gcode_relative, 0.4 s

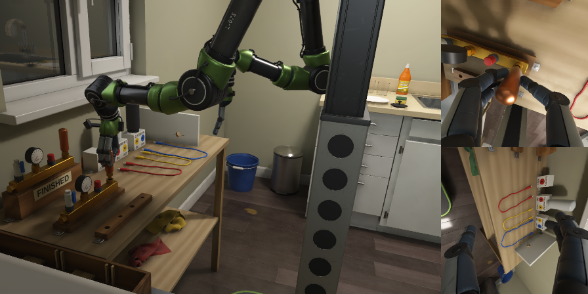R 352 -108 1048, 61 0 -80, 80 0 61, 126, tips 0 -75 146, 12 74 147, -12 74 147. L 574 123 923, -3 18 -98, 19 -96 -18, 16, tips 0 16 144, 12 -17 146, -12 -18 146. Base. Camera -87 1045 1377, 28 -90 -34, -95 -32 5

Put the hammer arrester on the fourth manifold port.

T2 G91 G1 X0.5 Y0.0 Z-11.3 A0.0 B0.0 C0.0 S1.4
